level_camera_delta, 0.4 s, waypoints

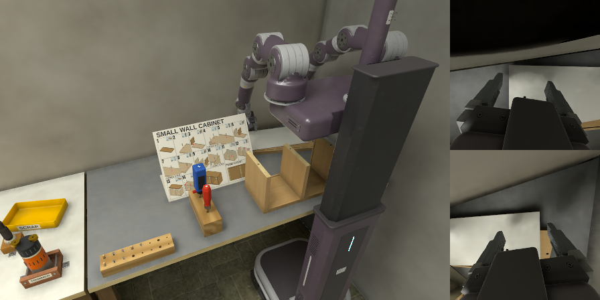R 374 798 1405, -7 100 -3, 95 7 29, 90. L 109 802 1343, 13 93 35, 98 -16 6, 90. Base. Camera 1659, -1 57 82, 100 2 0

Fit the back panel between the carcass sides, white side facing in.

R490528497500500500500 L511528503501500500500 B500500500
